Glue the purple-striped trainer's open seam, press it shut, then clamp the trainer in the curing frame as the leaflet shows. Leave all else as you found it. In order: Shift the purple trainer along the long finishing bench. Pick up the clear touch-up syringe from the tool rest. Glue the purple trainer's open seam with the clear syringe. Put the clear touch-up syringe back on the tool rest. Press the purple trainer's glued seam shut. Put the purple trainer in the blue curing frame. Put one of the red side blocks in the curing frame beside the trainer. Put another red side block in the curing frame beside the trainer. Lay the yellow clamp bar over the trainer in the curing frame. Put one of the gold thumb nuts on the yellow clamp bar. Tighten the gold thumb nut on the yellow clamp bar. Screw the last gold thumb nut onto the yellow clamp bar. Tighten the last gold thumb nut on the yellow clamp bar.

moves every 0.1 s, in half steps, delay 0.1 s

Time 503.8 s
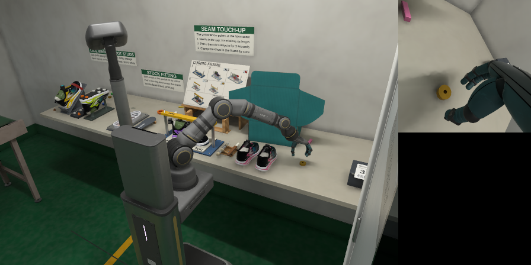C529 R615713561499600499600501497050t513508605i518571605m503570605e517636546

hold
hold
hold
hold
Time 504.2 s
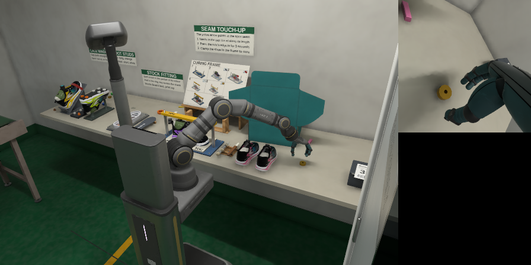C529 R614713562499600499600501497050t513508605i518571605m503570605e517636546

R499498502
hold
hold
hold
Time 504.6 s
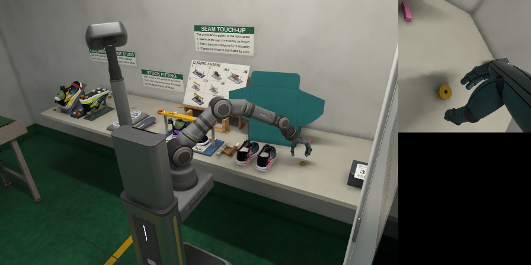C529 R614713562499600499600501497050t513508605i518571605m503570605e517636546

R514522504
R525544509
R533560512
R528560512
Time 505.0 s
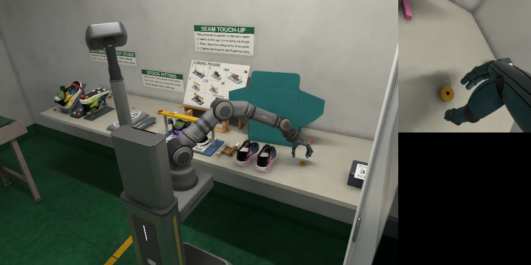C529 R617717563499600499600501497050t513508605i518571605m503570605e519638546

R519550508
R509540504
R503532502
R502526501
